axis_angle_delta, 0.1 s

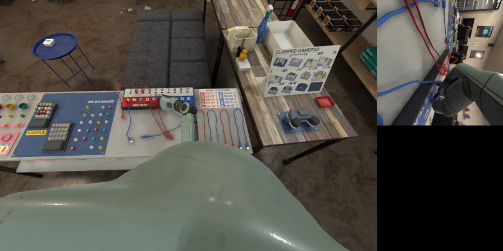R 657 274 61, 80 20 -57, -25 97 -1, 12, tips 19 35 149, 21 79 150, 8 53 90, -13 48 80. Base. Camera 93 14 861, 45 11 -88, 23 -97 0

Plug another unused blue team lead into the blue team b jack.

position: -0.1 0.0 0.6; gripper: 1.2; thumb: 0.0 0.0 0.0; index: 0.0 0.0 0.0; middle: 0.0 0.0 -0.1; ring: 0.0 0.0 0.0
